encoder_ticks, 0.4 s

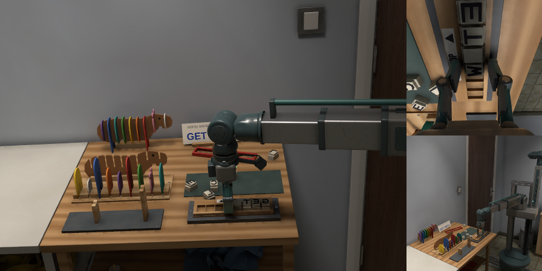R joints 19 87 120 120 0 -87 -15, 712 -224 40, 0 0 -100, 7 100 0, 44. Torso joints 615. Camera 765 1056 891, 0 -89 -45, -100 4 -7
2260,3037,120,120,2046,1059,1882,44,615

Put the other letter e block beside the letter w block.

2262,3059,121,121,2046,1037,1887,44,615
